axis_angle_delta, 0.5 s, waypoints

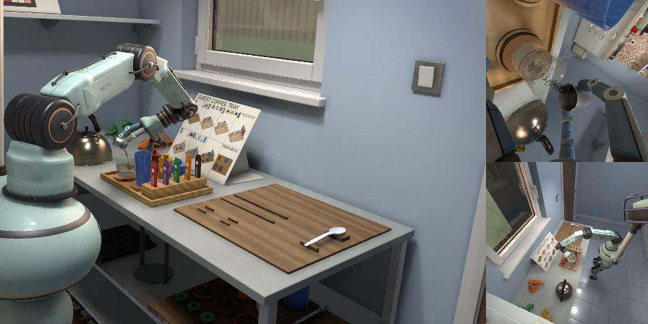R 389 361 128, -79 28 -55, -52 17 84, 95, tips 0 -110 128, 25 14 148, -25 14 147. Base. Camera -384 -1124 560, 64 72 -28, 76 -65 5

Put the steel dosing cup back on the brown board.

position: 0.2 -0.2 -0.2; rotation: 0.37 0.93 0.01 7.2; gripper: 8.0; index: -0.9 -0.1 -0.3; middle: 0.9 -0.1 -0.3
base: 0.0 0.0 0.0
